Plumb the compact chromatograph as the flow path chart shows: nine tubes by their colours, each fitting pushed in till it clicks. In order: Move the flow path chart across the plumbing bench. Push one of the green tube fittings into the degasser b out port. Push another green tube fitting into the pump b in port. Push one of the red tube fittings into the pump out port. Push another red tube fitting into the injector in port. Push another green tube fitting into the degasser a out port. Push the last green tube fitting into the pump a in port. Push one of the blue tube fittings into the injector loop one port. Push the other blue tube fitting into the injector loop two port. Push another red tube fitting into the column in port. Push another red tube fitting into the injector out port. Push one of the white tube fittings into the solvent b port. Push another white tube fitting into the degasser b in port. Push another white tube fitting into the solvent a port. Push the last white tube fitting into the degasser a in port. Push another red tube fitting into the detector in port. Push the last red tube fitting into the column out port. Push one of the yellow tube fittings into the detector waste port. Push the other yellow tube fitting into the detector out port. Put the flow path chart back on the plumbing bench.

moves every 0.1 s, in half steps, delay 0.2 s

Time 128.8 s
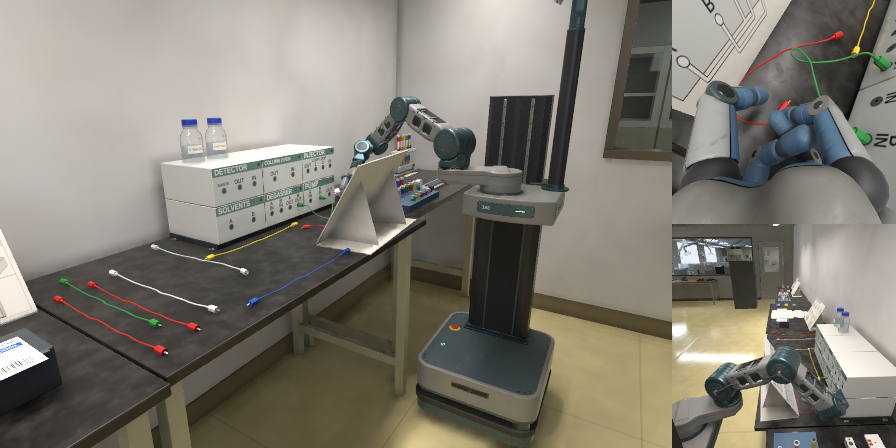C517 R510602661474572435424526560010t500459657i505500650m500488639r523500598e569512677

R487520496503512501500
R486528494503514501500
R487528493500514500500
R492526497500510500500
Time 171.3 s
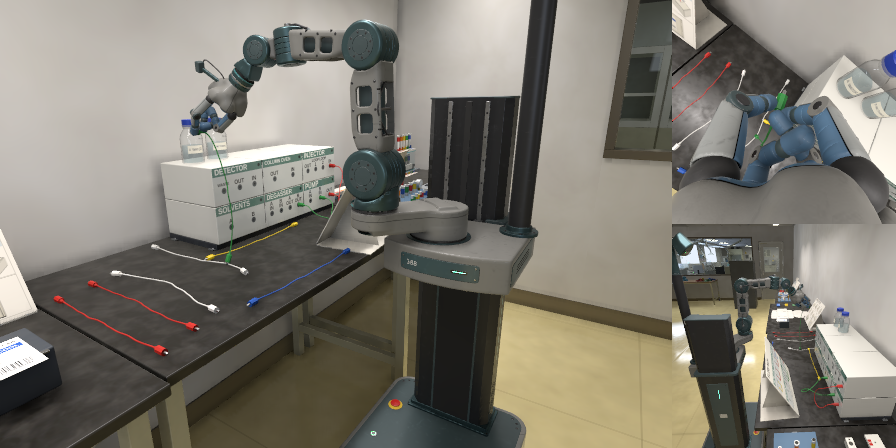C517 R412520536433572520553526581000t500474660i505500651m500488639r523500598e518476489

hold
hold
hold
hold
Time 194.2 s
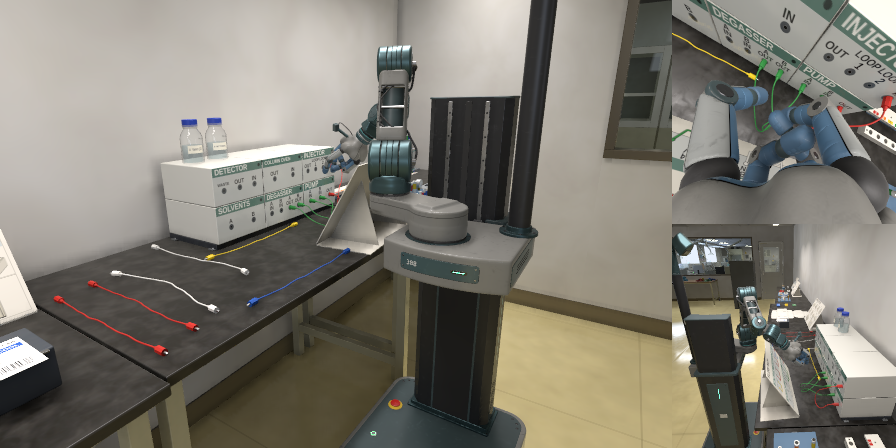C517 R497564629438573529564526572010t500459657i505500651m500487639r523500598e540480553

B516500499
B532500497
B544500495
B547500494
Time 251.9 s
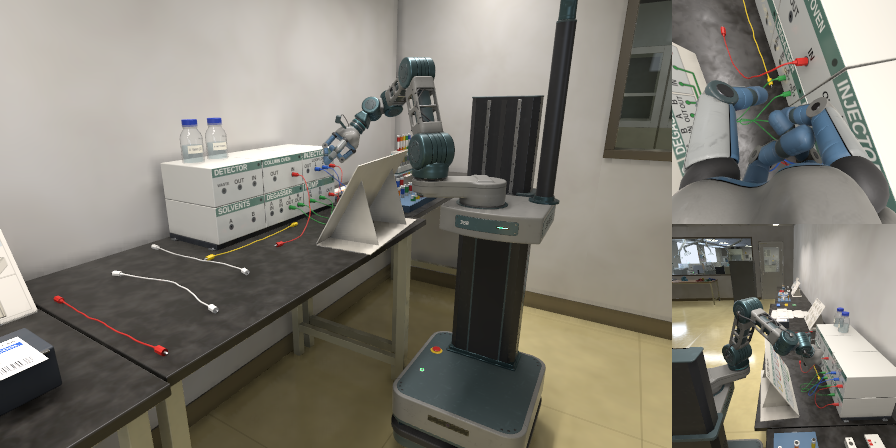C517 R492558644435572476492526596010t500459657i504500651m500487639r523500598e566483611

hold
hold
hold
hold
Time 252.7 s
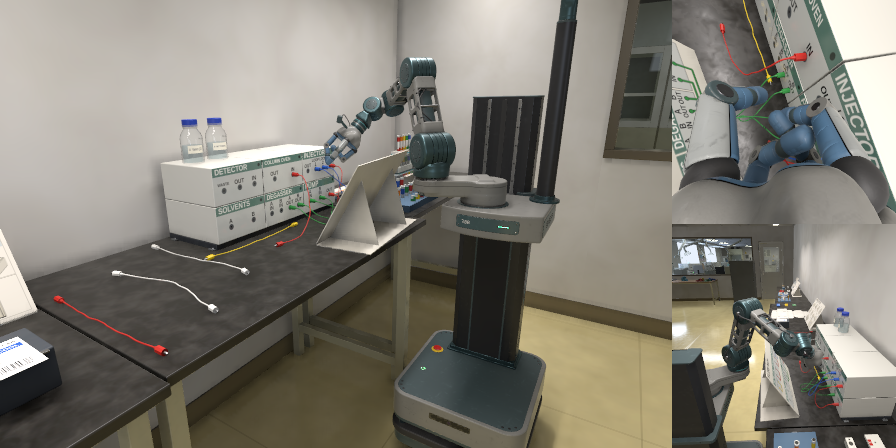C517 R492558644435572475491525596010t500459657i504500651m500487639r523500598e566483612

R451500420500478500500
R447500413500476500500
R446500406500474500500
R446500406500474500500
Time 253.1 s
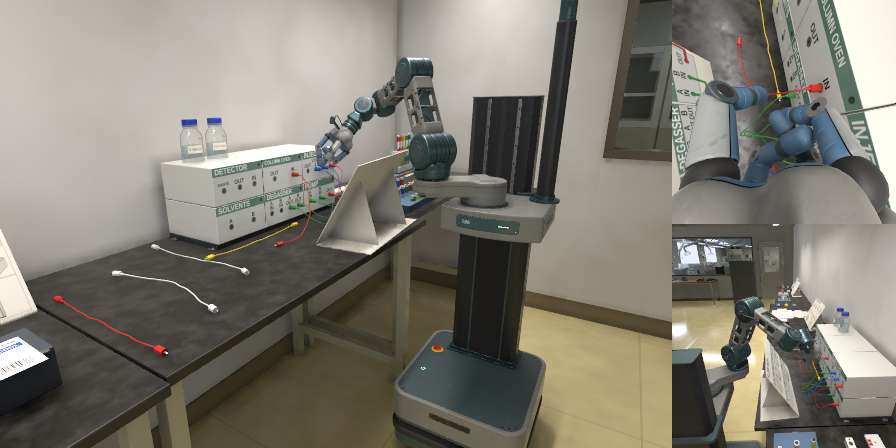C517 R483558628440572466477525594010t500459657i504500651m500487639r523500598e562483607

R444500407500474500500
R444510407498474501500
R445522409498474501500
R451540415501474502500
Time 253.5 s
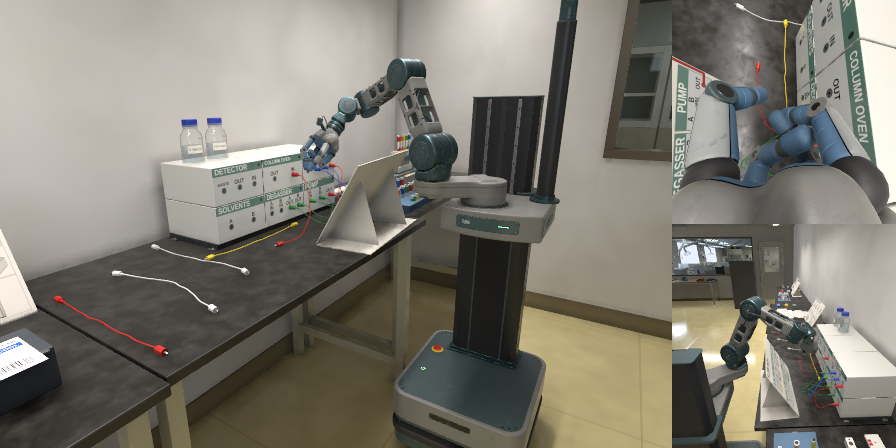C517 R472559607448572454459526588010t500459657i504500651m500487639r523500598e554485603

R454556422501476502500
R459572431498478501500
R464584440500478500500
R468590447500480500500
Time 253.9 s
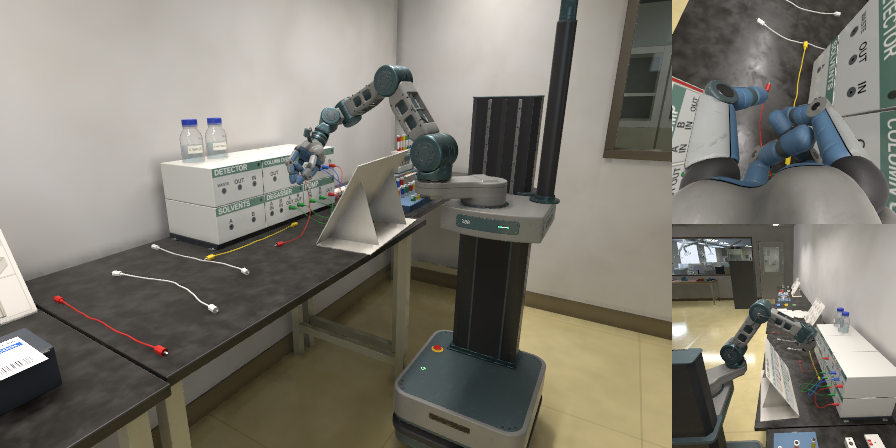C517 R463570590457572446444526579010t500459657i504500651m500487639r523500598e542491602

R469592451501482502500
R473592453501482502500
R476588458500484500500
R485574472500488500500
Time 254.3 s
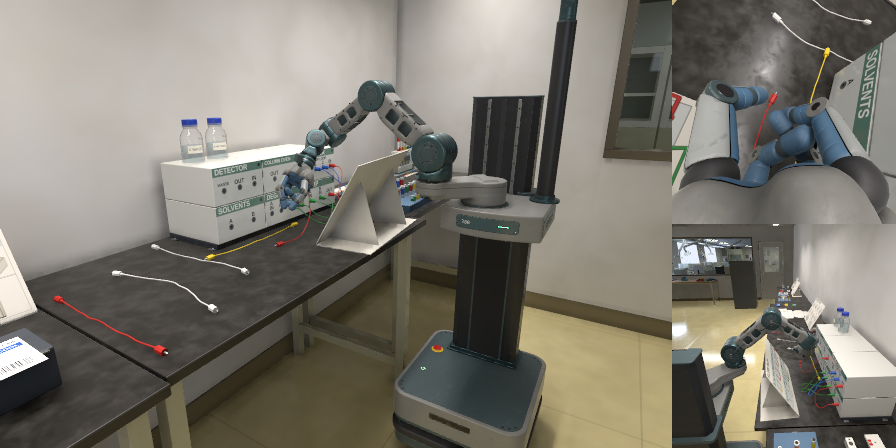C517 R456590579465572440433526570010t500459657i504500651m500487639r523500598e530503603

R491558487500492500500
R495532496
hold
R501500502501500502500
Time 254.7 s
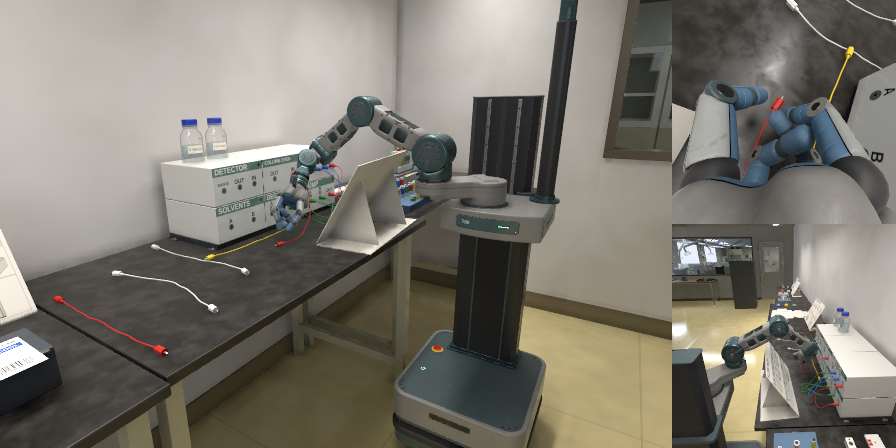C517 R454602575470572437428526565010t500459657i504500651m500487639r523500598e524512604

R503498501
hold
hold
R494516494500504500500
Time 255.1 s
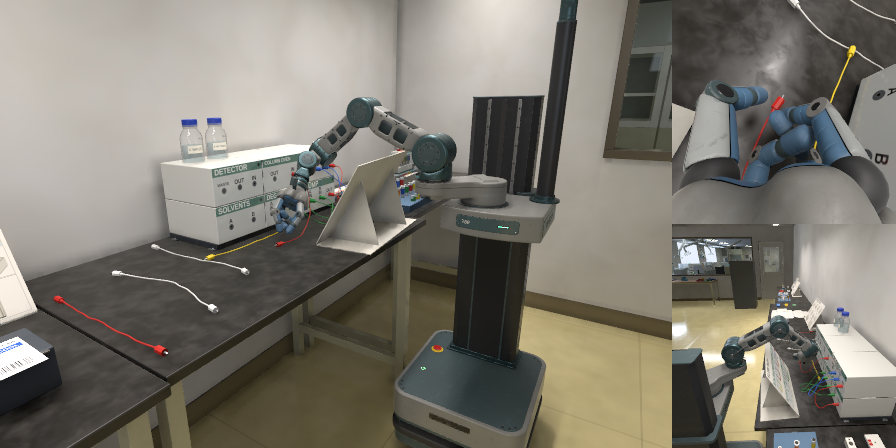C517 R454602575470572438428526565010t500459657i504500651m500487639r523500598e524512604

R490534489498506501500
R492538489498506501500
R494532494
R498526496
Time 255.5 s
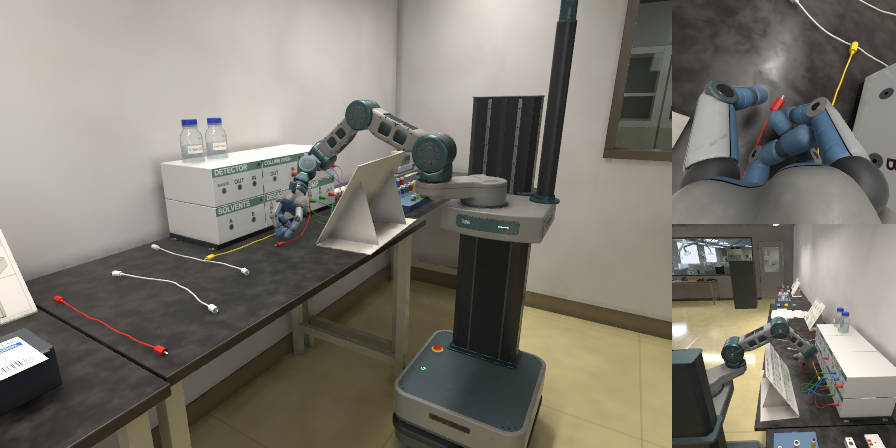C517 R453607573468571438430526567010t500459657i504500651m500487639r523500598e522516604

R499520498
R500512500
hold
hold
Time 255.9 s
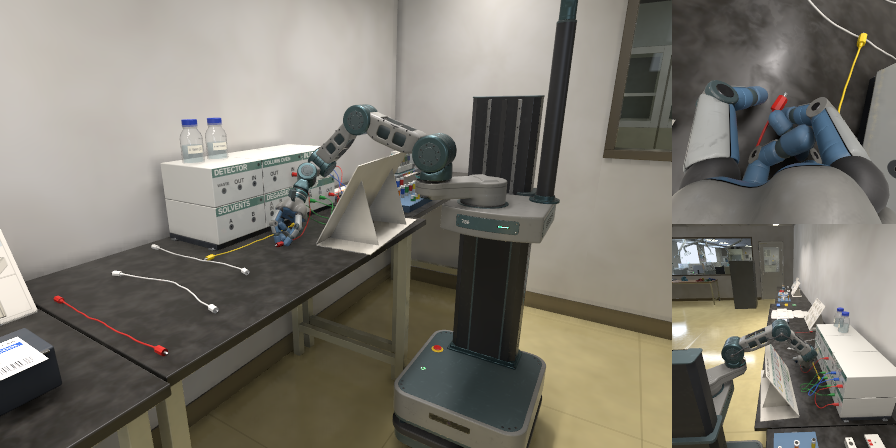C517 R452612573467571438430526567010t500459657i504500651m500487639r523500598e521518604

hold
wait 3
Rt500503500
Rt500514501
Rt500514501
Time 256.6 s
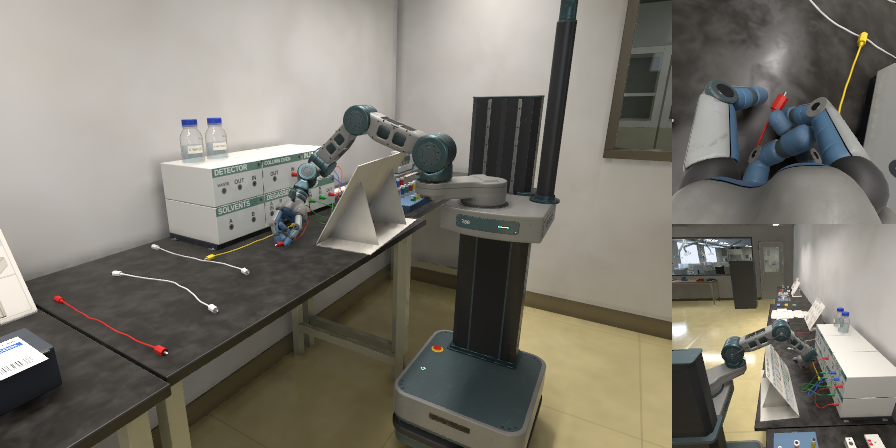C517 R452612573467571438430526567010t500459657i504500651m500487639r523500598e521518604

Rt500516500
Rt500517498
Rt500518497
Rt500521494
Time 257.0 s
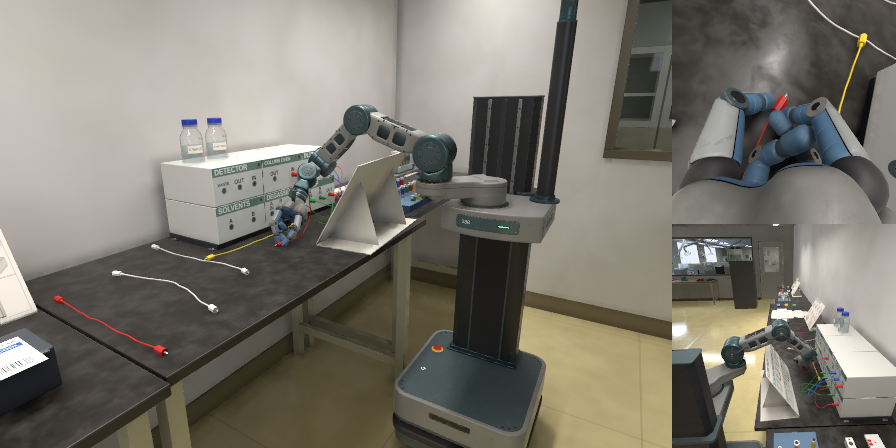C517 R453611573467571438430526567000t500472660i504500651m500487639r523500598e521518604

Rt500525490
Rt500530484
hold
Ri485500489
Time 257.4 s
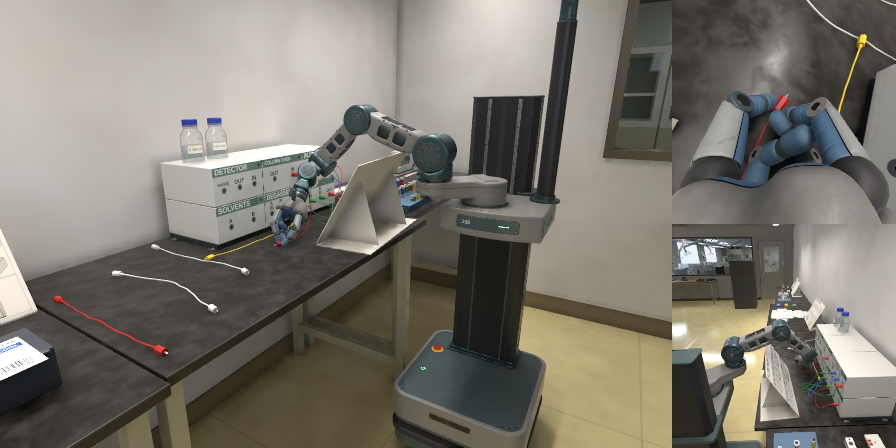C517 R453611573468571437430527567000t500474661i505500652m500488639r523500598e521518604

hold
Rt500529484
hold
R499492503502502499500
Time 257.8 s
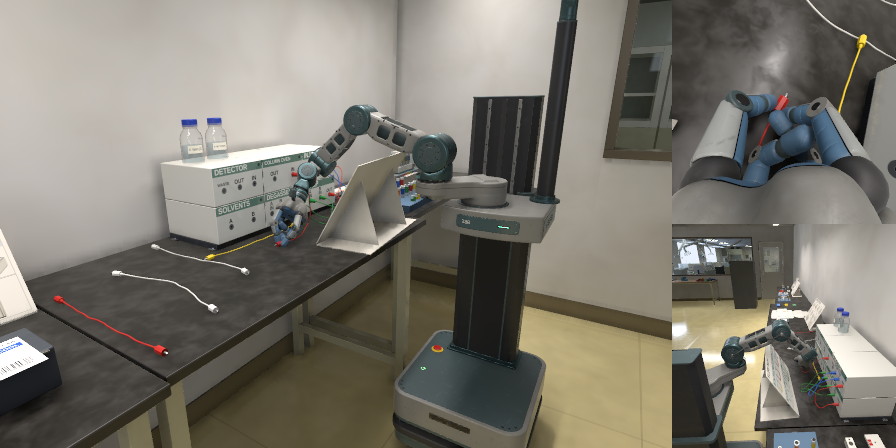C517 R453611572467571437430527567000t500474660i505500652m500488639r523500598e521518604

R502466504500506500500
R508434507498512501500
R515416519500520500500
R519408533500526500500
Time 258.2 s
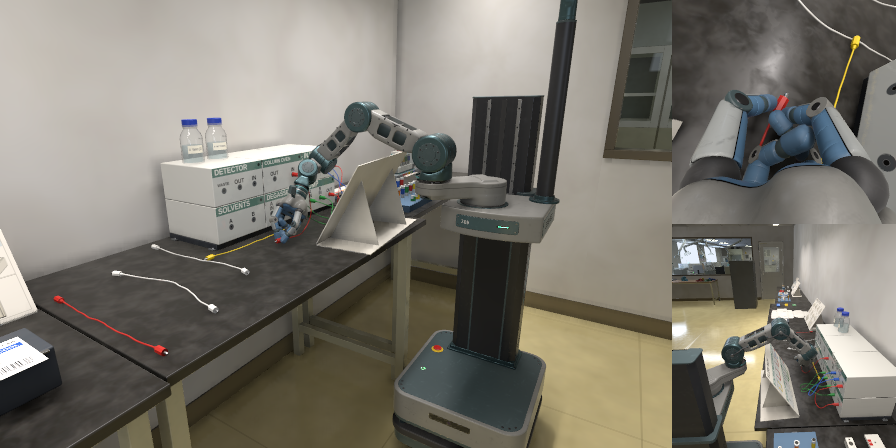C517 R453604574465571439434527570000t500474660i505500652m500488639r523500598e524512603

R523404540500532500500
R525404543500534500500
R527404542500534500500
R528406544499536498500
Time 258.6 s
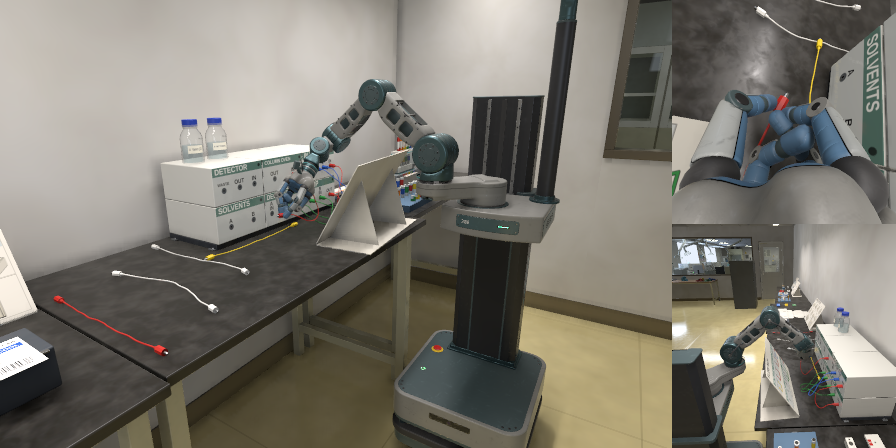C517 R457585582451571449451526583000t500474660i505500652m500488639r523500598e537495598

R529408550501538497500
R532416556502538499500
R536426560500538500500
R541440569499538498500
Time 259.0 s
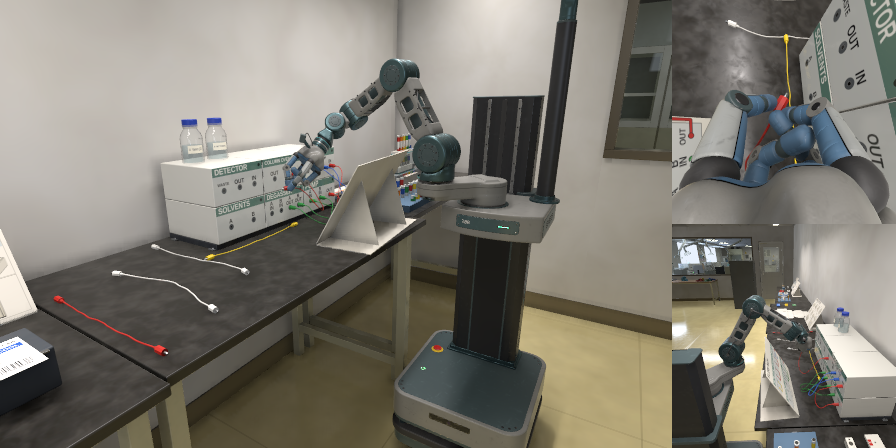C517 R463565593440571464475526593000t500474660i505500652m500488639r523500598e553483590

R545454576499540498500
R546470582502540499500
R550484587502538499500
R552496590500538500500
